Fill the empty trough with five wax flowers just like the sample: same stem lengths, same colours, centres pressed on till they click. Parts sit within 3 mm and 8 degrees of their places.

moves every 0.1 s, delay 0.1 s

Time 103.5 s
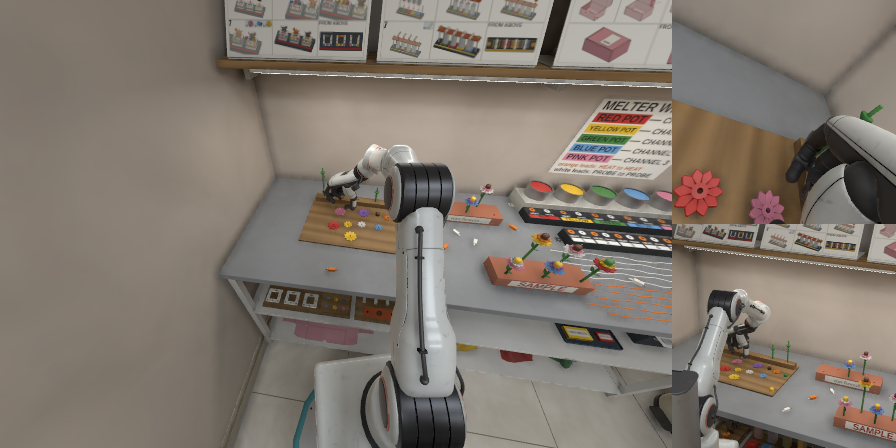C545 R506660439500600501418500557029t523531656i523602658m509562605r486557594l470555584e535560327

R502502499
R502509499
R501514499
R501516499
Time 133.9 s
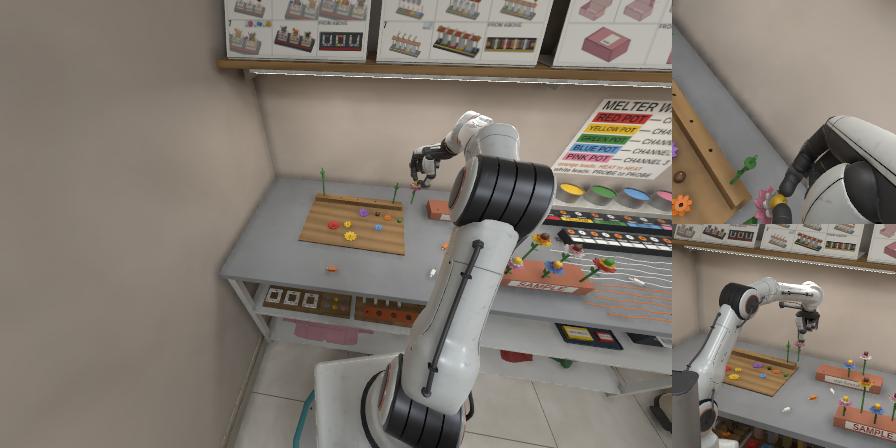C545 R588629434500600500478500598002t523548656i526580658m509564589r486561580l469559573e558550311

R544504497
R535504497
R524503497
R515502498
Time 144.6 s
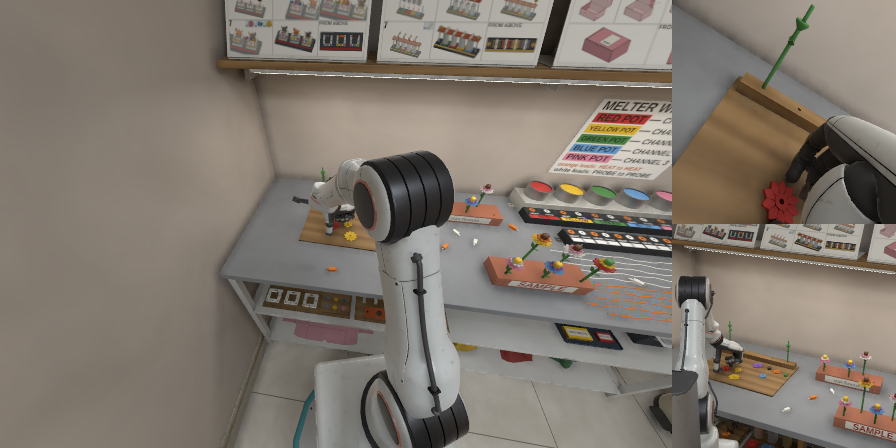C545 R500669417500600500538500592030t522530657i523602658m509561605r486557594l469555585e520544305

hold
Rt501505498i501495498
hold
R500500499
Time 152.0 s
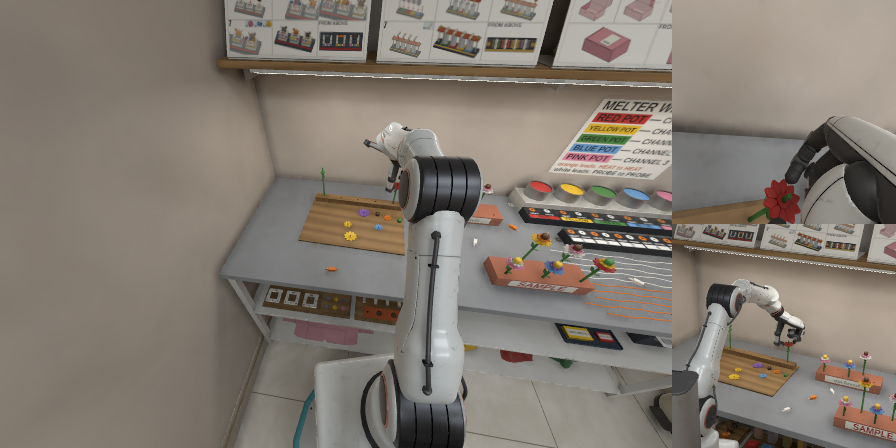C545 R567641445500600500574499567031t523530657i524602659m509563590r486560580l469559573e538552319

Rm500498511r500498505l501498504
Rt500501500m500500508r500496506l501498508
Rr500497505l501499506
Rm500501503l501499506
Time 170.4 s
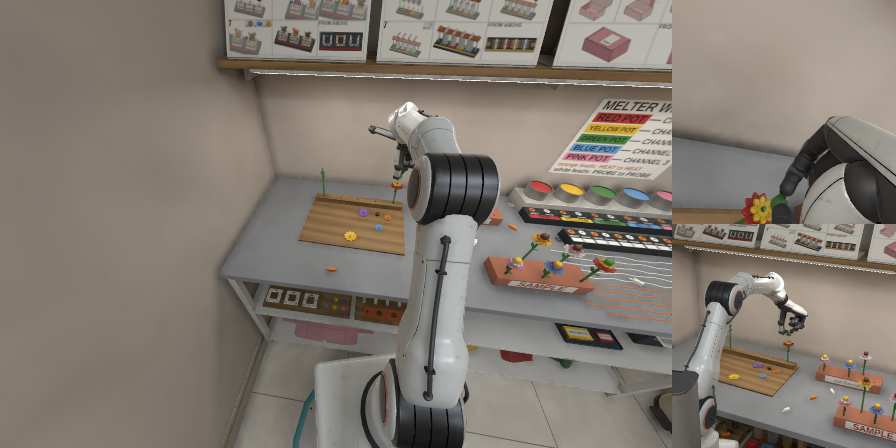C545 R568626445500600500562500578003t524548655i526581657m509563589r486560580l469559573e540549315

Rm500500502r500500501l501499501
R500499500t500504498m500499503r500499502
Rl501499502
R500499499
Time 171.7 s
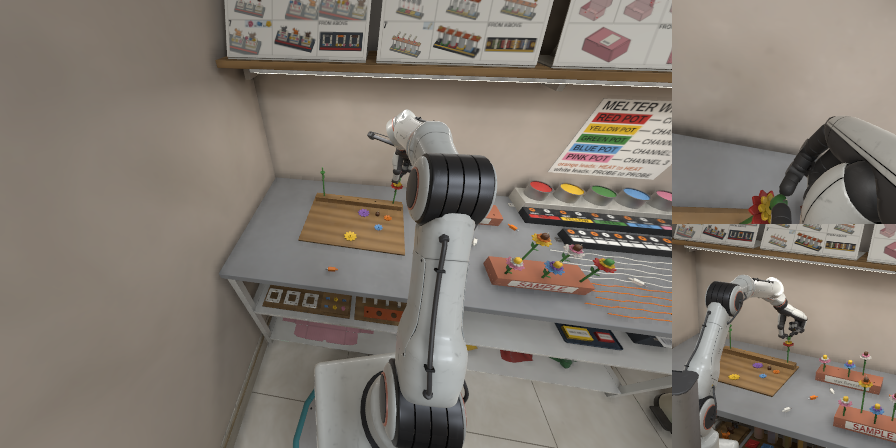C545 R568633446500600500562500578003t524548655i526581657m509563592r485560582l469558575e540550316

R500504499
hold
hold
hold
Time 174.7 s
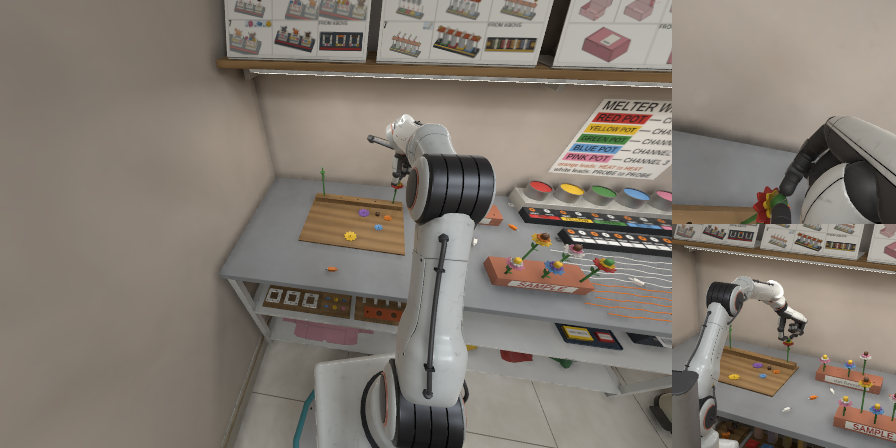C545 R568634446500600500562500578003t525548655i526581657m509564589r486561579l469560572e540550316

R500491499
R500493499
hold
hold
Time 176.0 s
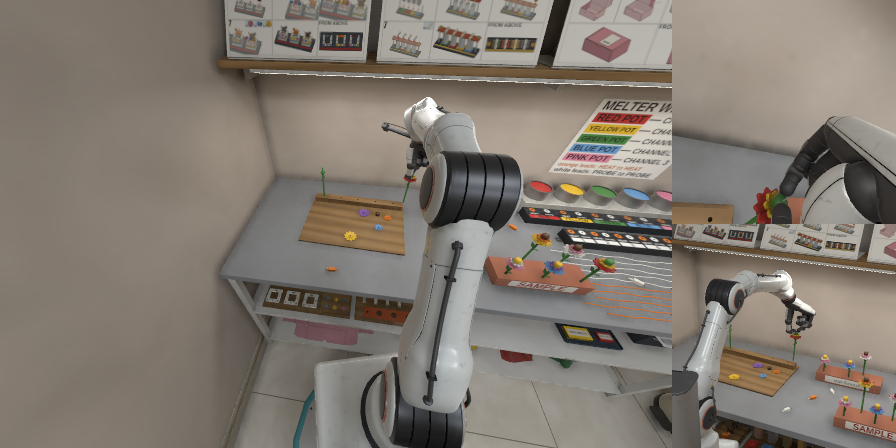C545 R580622438500600499561501579003t524548655i526581657m509564589r486561579l469560572e542546310

R547499467t501510496i502490495
R547497470499499500500t501512495i501489494
R548497472499499500500t502513494i502487493
R550498476t502515493i503486492
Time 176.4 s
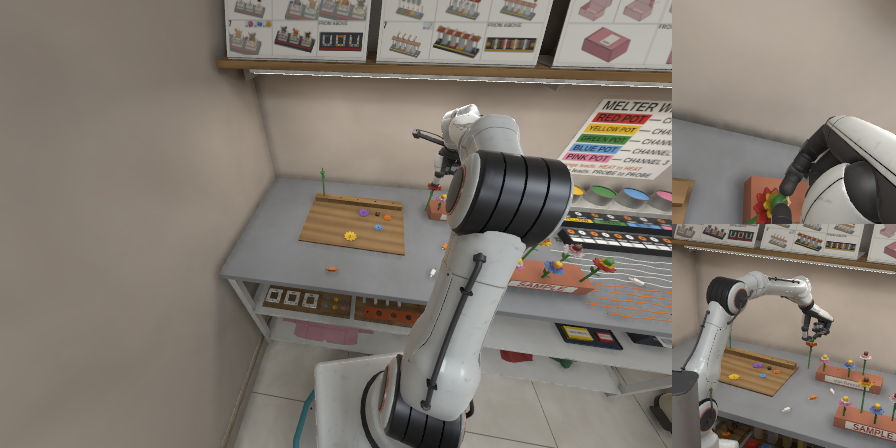C545 R602622423499600498560502580003t524548655i526581657m509564589r486561579l469560572e549542300

R553499480t502516492i503485491
R554499485
R554499488500499499500
R555499491
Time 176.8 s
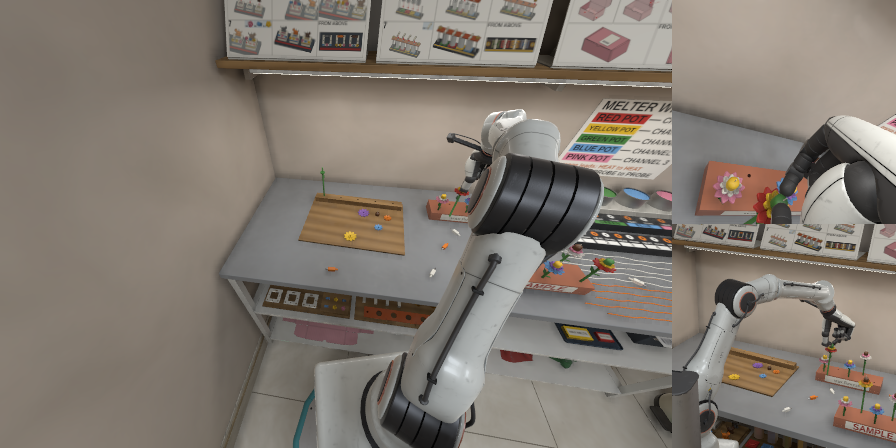C545 R623622417498600498559503580003t524548655i526581657m509564589r486561579l469560572e555543300

R555499495
R555499499501500499500
R554498502501499499500
R550498505
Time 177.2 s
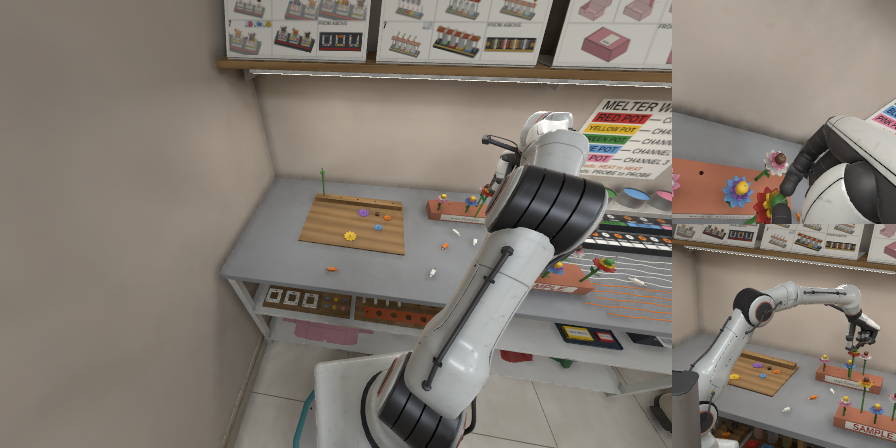C545 R647622415498600498558503581003t524548655i526581657m509564589r486561579l469560572e566550306

R546499506
R536500506502500498500
R525501504
R515500503
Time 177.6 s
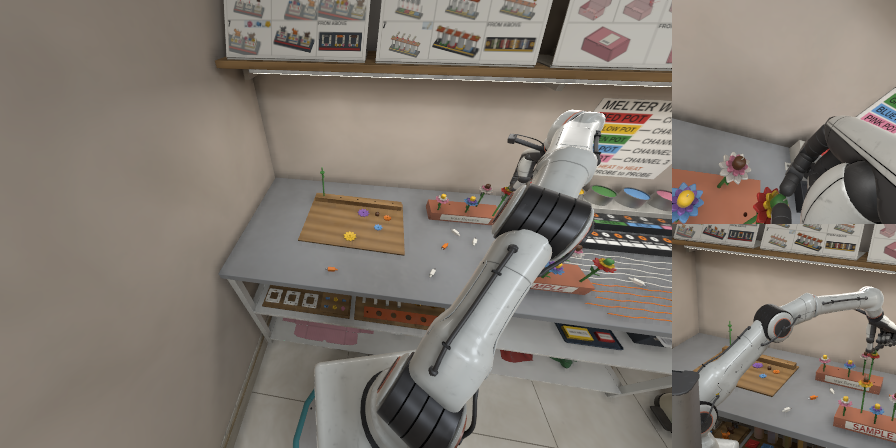C545 R665622418499600499557502582003t524548655i526581657m509564589r486561579l469560572e579563313

R509500502
R505499500t501514493i503486492
R503499499t501510495i502490495
Rt500508496i501492496
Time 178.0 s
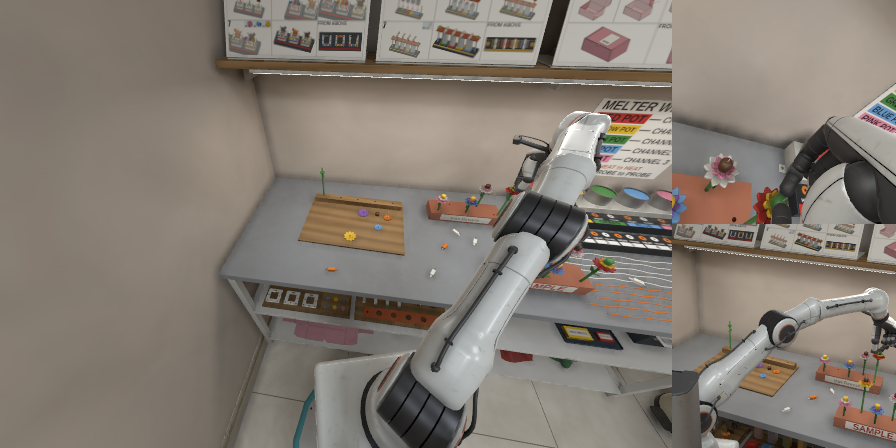C545 R669623419500600499557501582003t524548655i526581657m509564589r486561579l469560572e583568315

R500499500
hold
hold
hold
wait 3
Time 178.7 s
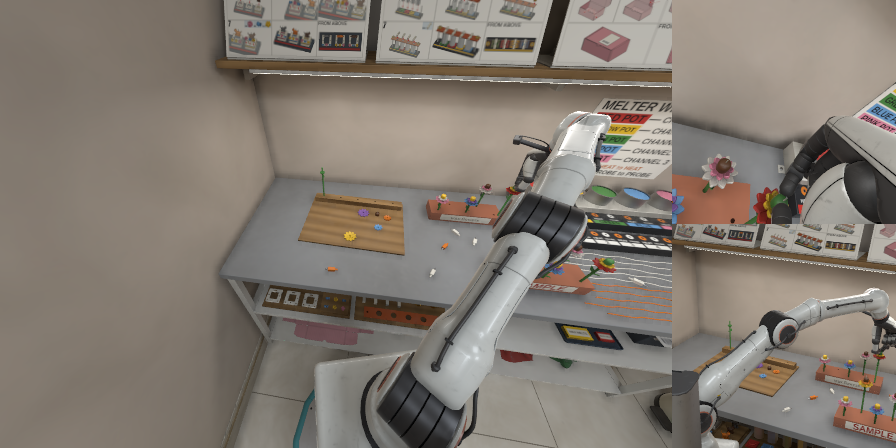C545 R670623419500600499558500582003t524548655i526581657m509564589r486561579l469560572e583569315

hold
R498502507
R498505515
R498507512t501509496i502491495
R499505504t501508497i502492496
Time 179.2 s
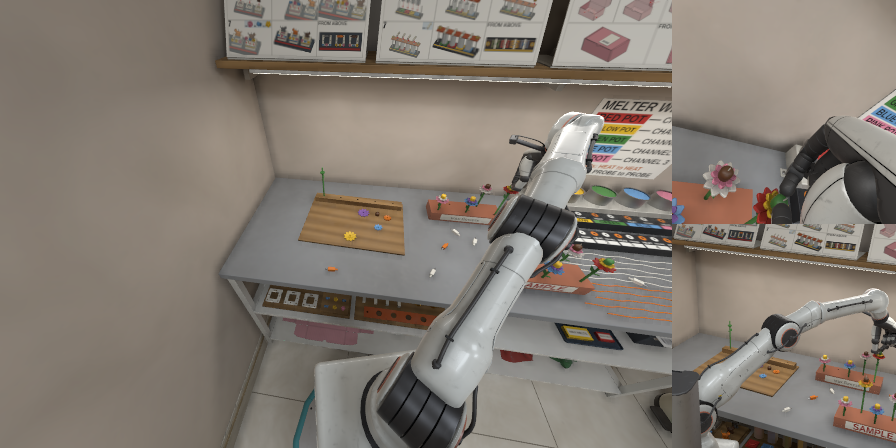C545 R669625423500600499558501582003t524548655i526581657m509564589r486561579l469560572e584572318

R499503499
R499503498
R500504499
Rt500509496i501491495
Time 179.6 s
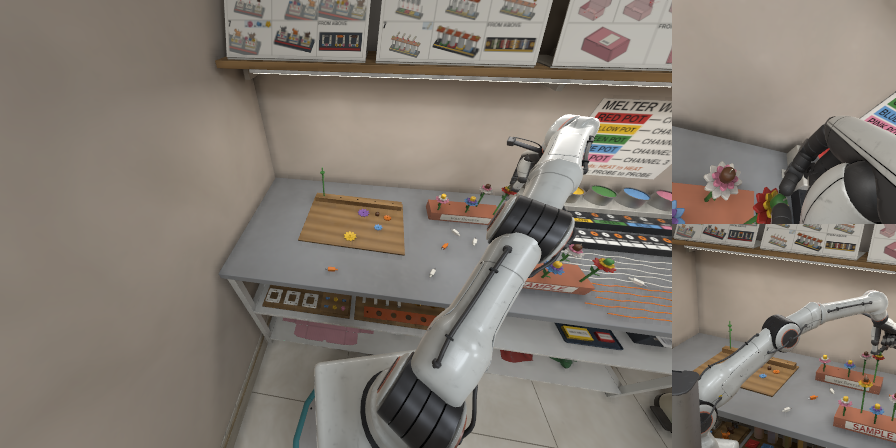C545 R670626424500600500558500582003t524548655i526581657m509564589r486561579l469560572e585573319

Rt501511495i502489494
Rt501512494i502488493
R499502498t502515493i503486492
R498498498t501516493i502484491
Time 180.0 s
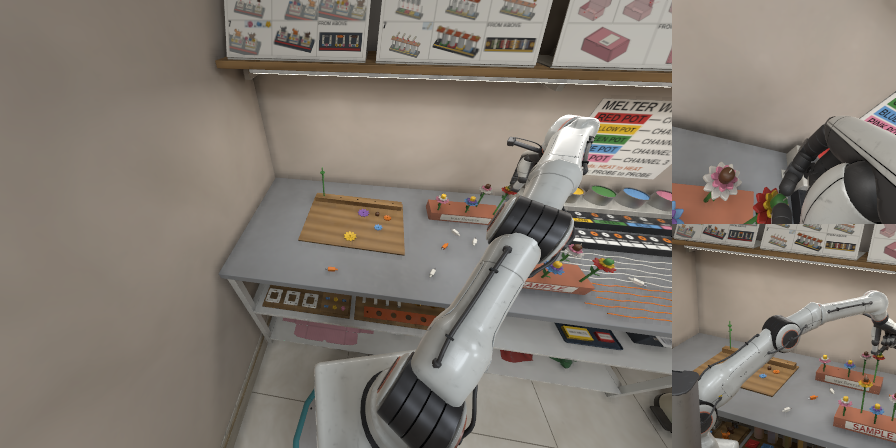C545 R670626424500600500558500582003t524548655i526581657m509564589r486561579l469560572e585574319

R498494497
R499490493
R499489488t501514493i503486492
R499493487t501510496i502490495
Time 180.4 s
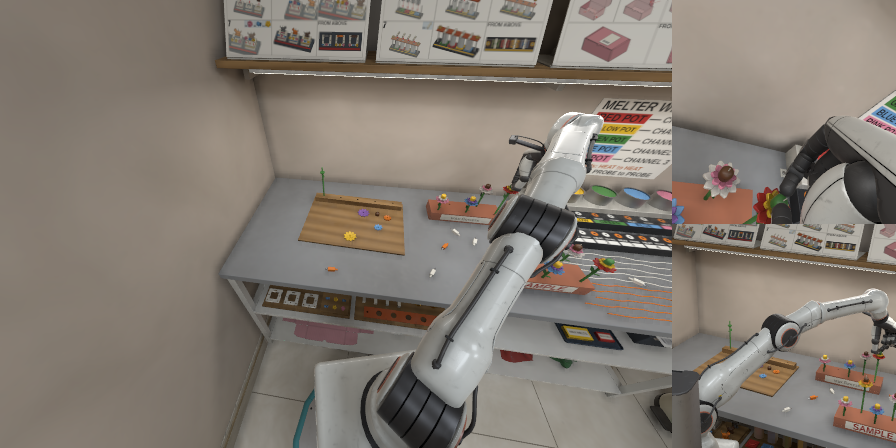C545 R670624422500600499558500582003t524548655i526581657m509564589r486561579l469560572e584572318

R499496491t501508496i502492496
hold
R499499498
R499499498
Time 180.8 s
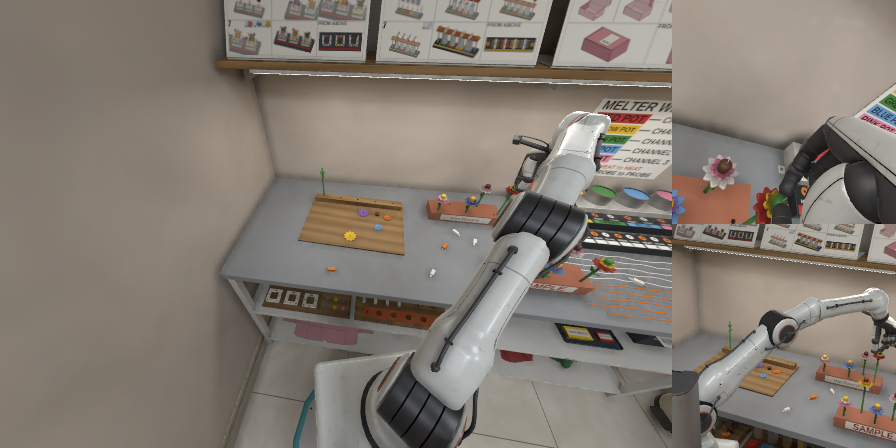C545 R669623419500600500557500582003t524548655i526581657m509564589r486561579l469560572e583568315

hold
hold
hold
R501502507
R502506514
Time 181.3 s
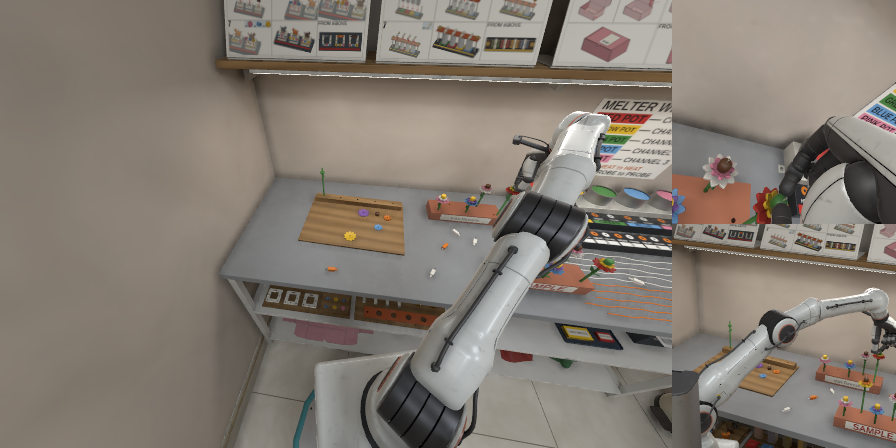C545 R670623419500600499558500582003t524548655i526581657m509564589r486561579l469560572e583568315

R501508511t500509496
R500505503i501491495
R499503499
R499503499t501509496
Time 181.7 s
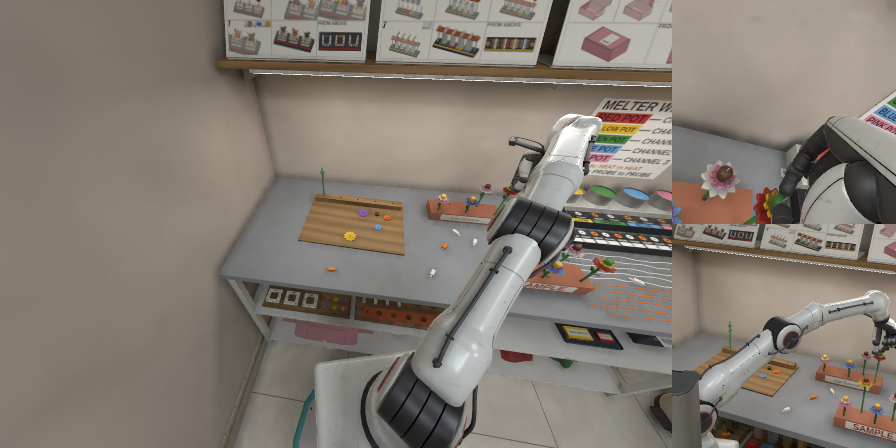C545 R670626423500600499558501582003t524548655i526581657m509564589r486561579l469560572e585574319

R499504499t501510496i502490495
Rt501512495i502488494
Rt502513494i503487493
Rt502515493i503486492
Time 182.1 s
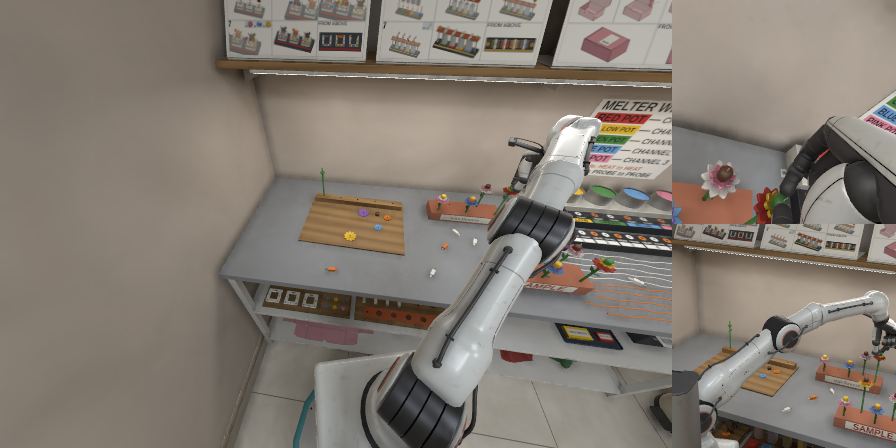C545 R670626423500600500558500582003t524548655i526581657m509564589r486561579l469560572e585574319

R499503499t502516493i503484491
R499499499
R499494498
R498490493
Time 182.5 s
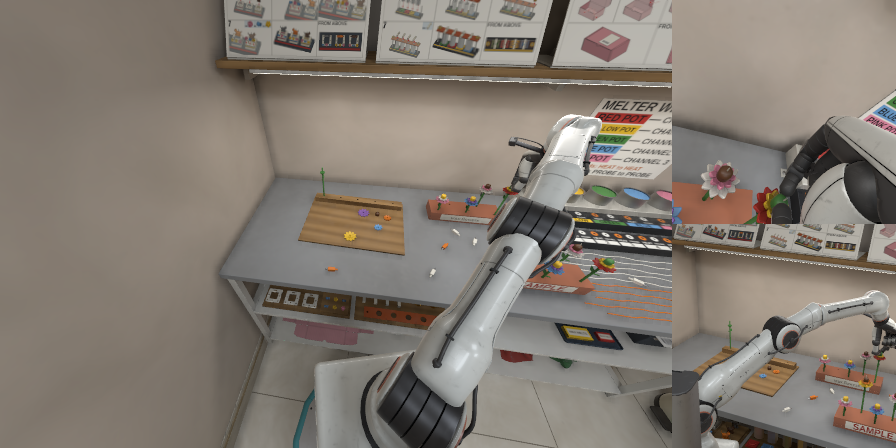C545 R670626423500600499558501582003t524548655i526581657m509564589r486561579l469560572e585574319

R497489488t501512495i502488494
R497492488t501508497i502492496
R498497492
R498499496
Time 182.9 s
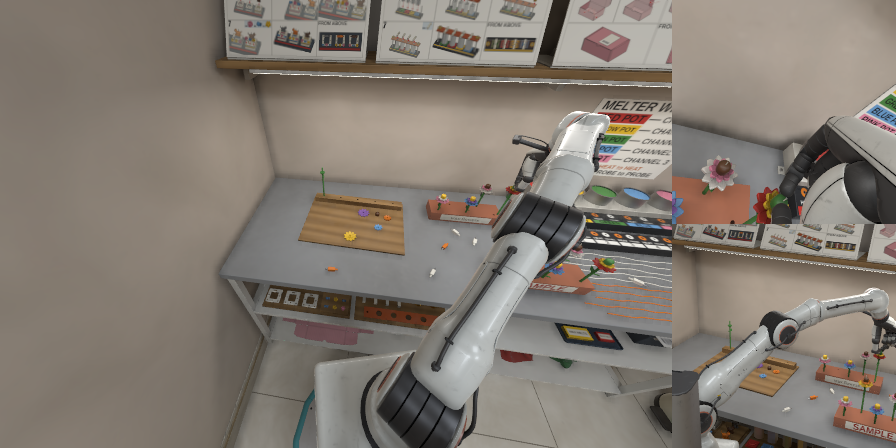C545 R670623419500600500557500582003t524548655i526581657m509564589r486561579l469560572e583568315

hold
hold
R500501506
R500505512
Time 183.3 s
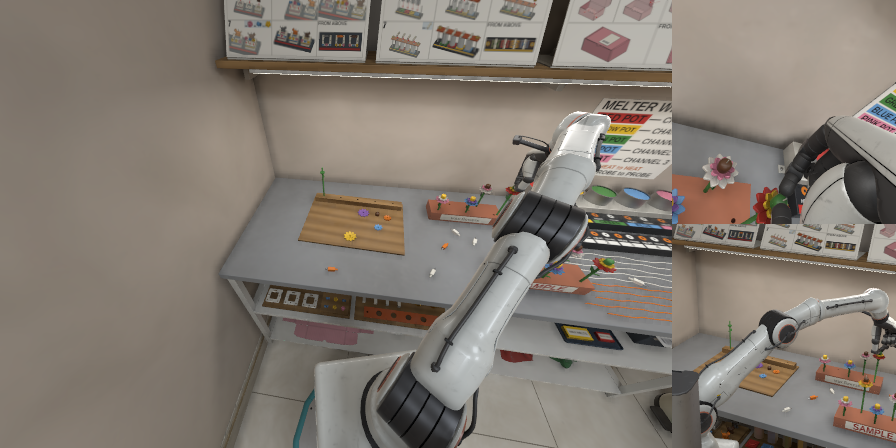C545 R670623419500600500558500582003t524548655i526581657m509564589r486561579l469560572e583568315

R500507509t501509496
R500505502i501491495
R499503499t501510495
R499504499i502490494
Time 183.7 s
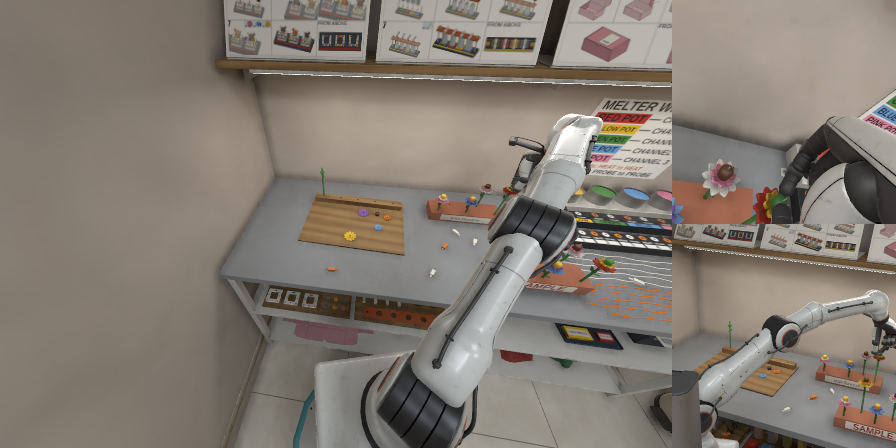C545 R670626423500600499558501582003t524548655i526581657m509564589r486561579l469560572e584573318

R499502499t501508496i502492496
hold
hold
R498502498501500499500
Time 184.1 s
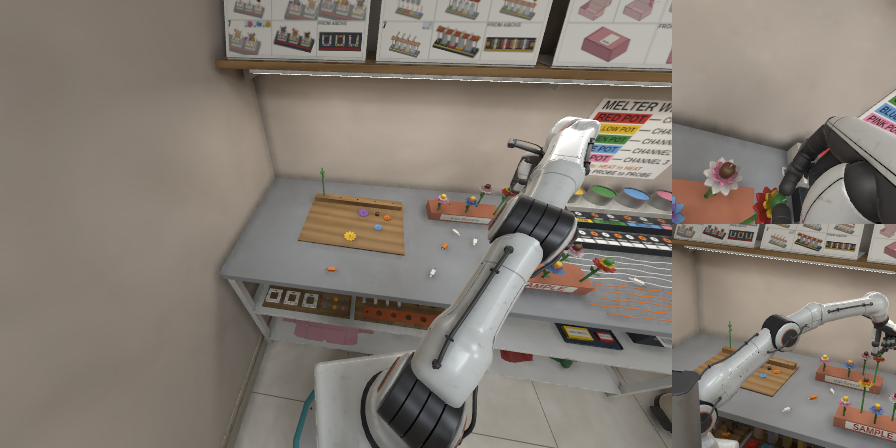C545 R670627423500600499558501582003t524548655i526581657m509564589r486561579l469560572e584572318

R496506497
R496508497501500498500
R497509498501500498500
R498508498
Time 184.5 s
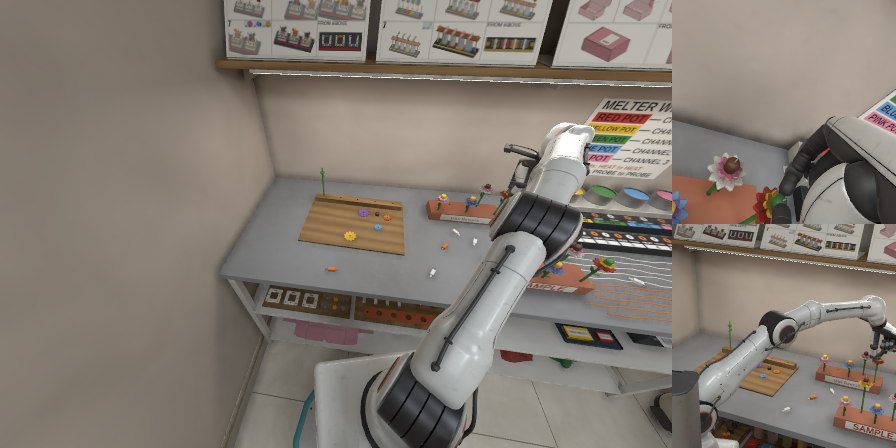C545 R669631422502600501557498582003t524548655i526581657m509564589r486561579l469560572e582568316

R499506498
R499503499
R499501499
hold
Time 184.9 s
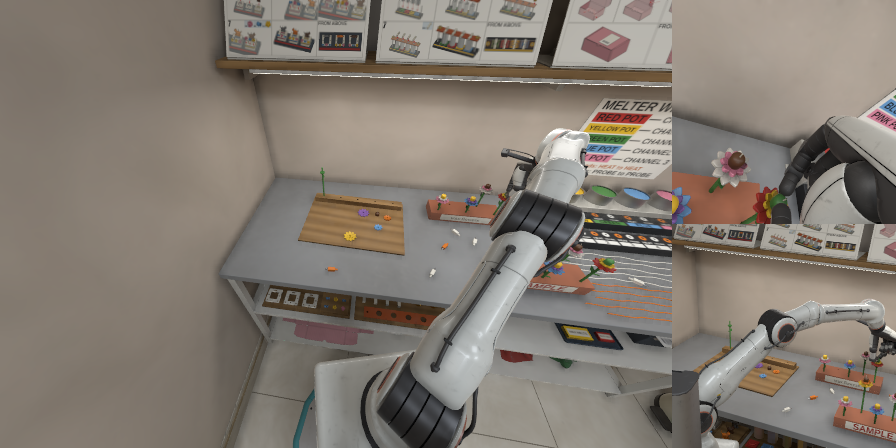C545 R669634422502600501557498582003t524548655i526581657m509564589r486561579l469560572e582568316

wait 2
Rt500504498i500496498
Rt501500500i500499500
Rt500499500i500501500
Rt500498500i500502500
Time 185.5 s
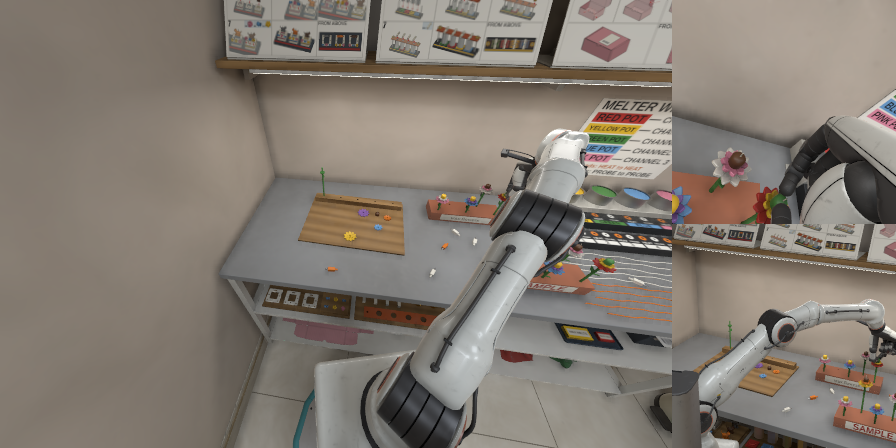C545 R669634422502600501557498582003t524548655i526580657m509564589r486561579l469560572e582568316

Rt500497500i500503500
Rt500496500i500504500
Rt500492500i499510500m500498506r500497504l501498504
Rt499488501i498514499m500497510r500498504l500498504
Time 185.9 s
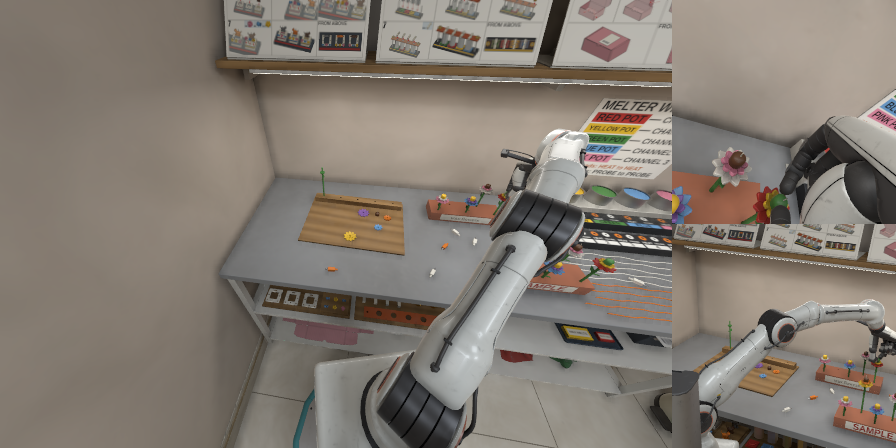C545 R669634422502600501557498582009t524544655i526584657m509564589r486561579l469560572e582568316

Rt497486505i497517501m500497511r500497509l501497508
Rt499491502i498511501m499500509r500500506l500499504
Rt499497500m499501507r500499504
Rr500500503l500500502
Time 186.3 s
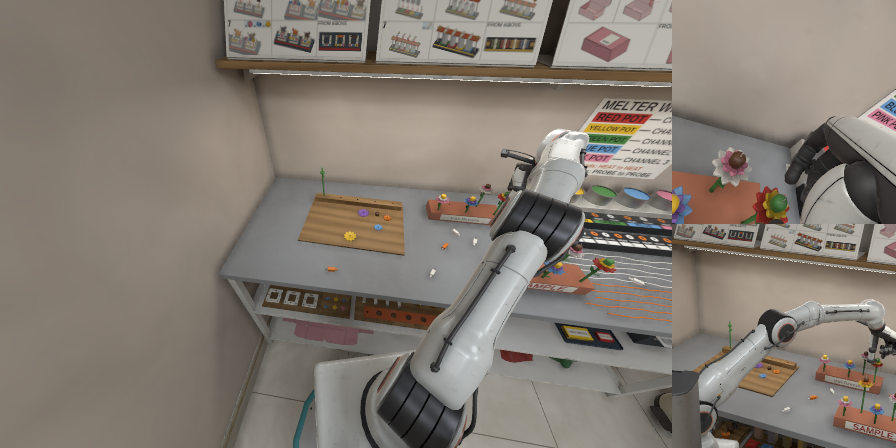C545 R669634422502600501557498582029t522531659i524601658m509561600r486558588l469557579e582568316

Rr500500503
Rm500500501r500500503l501500502
Rr500500503l501500502
Rl501500502
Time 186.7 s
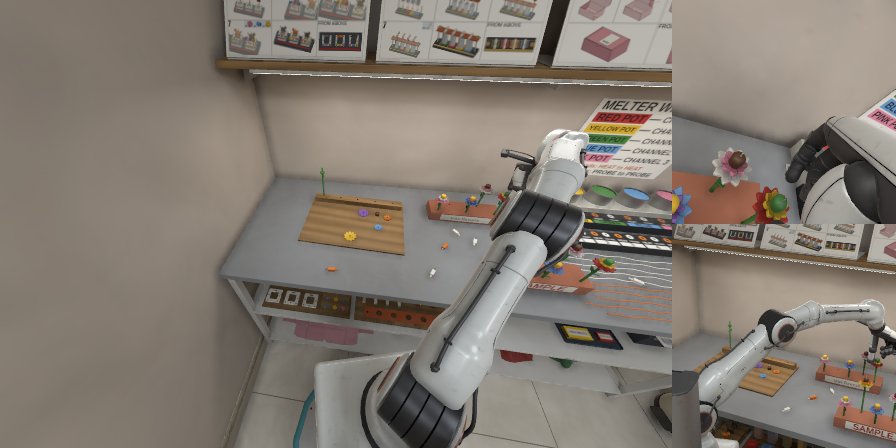C545 R669634422502600501557498582030t522531657i523602658m508562605r486558592l469557582e582568316

R499492499r500499502
R499481499l500499502
R494475498
R485480497500499500500
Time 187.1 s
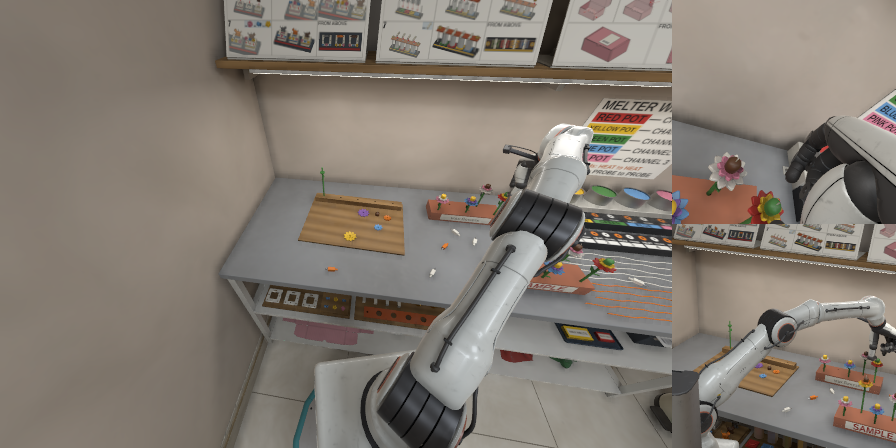C545 R669629422503600501557498582030t522531657i523602658m508562605r486557594l469556584e582568316

R473489495500498500500
R460499493500498500500l501500500
R452506492500497500500
R448511492499497500500
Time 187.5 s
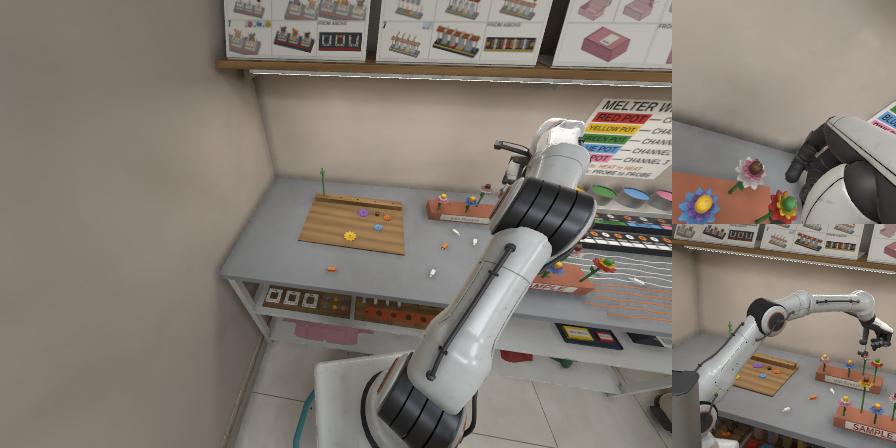C545 R656626420503600502555497583030t522531657i523602658m508562605r486557594l470556584e575558311

R449513491499497501500
R448512491499497501500
R448511491499497501500
R449509491499497501500
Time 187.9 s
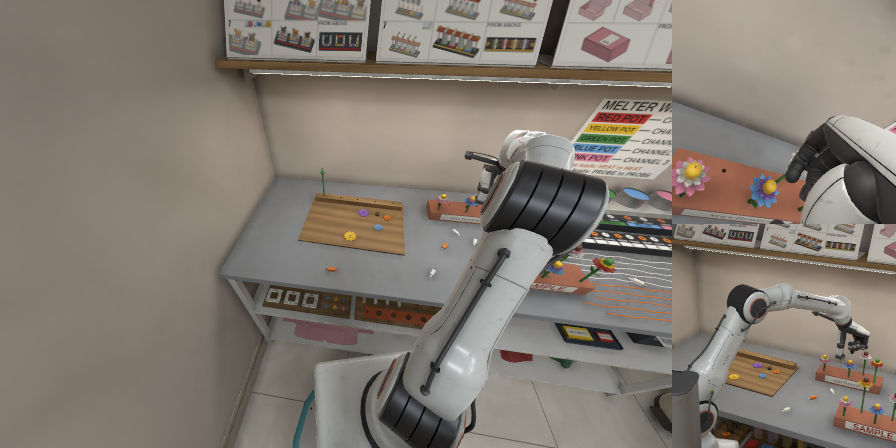C545 R634632417503600501551497586030t522531657i523602658m508562605r486557594l470556584e562547304

R448509491499497501500
R449509491499497501500
R449510491499496502500
R449510492499496502500
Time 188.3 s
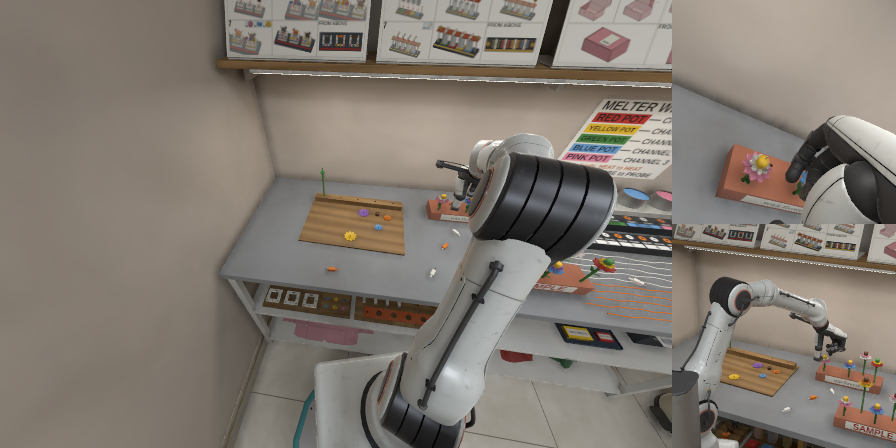C545 R608637413502600501547498588030t522531657i523602658m508562605r486557594l470556584e551540295

R449510492499497501500
R449511492499497501500
R449511492500497501500
R449512492500497501500
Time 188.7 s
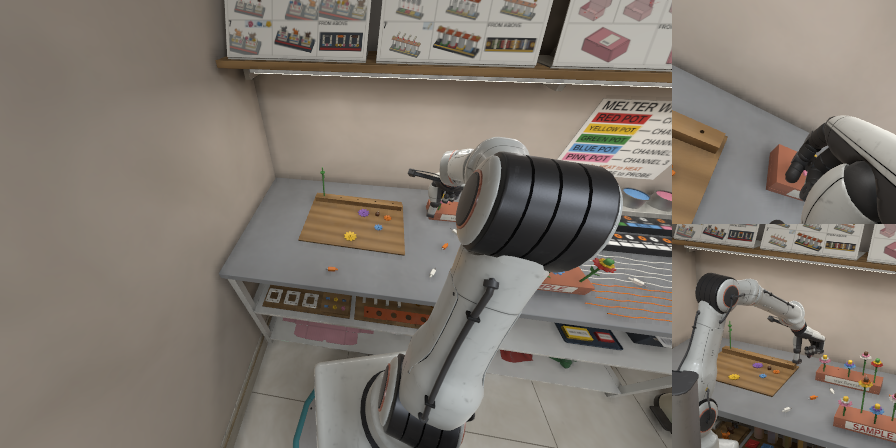C545 R589641411502600501543498590030t522531657i523602658m508562605r486557594l470556584e545537291

R450511492499497501500
R449512492499497502500
R450512492499497502500
R449512491499497501500
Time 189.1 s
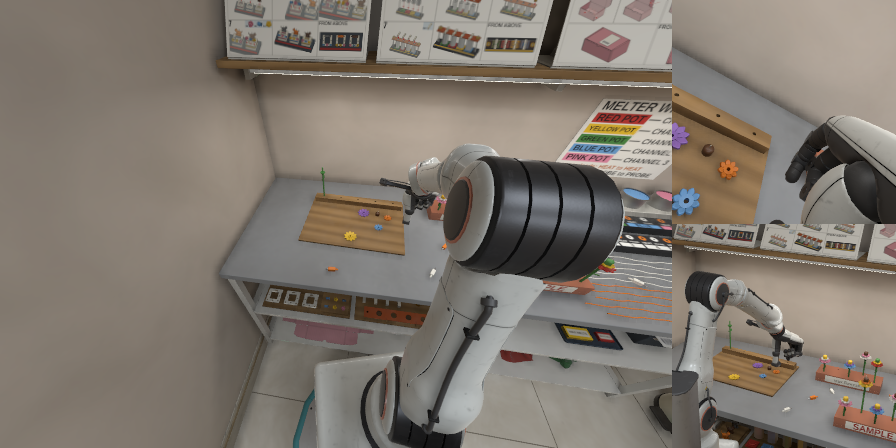C545 R567647408501600500540499592030t522531657i523602658m508562605r486557594l470556584e539535286

R449511492500497501500
R448511492500496501500
R449511491500496501500
R450512491499497502500
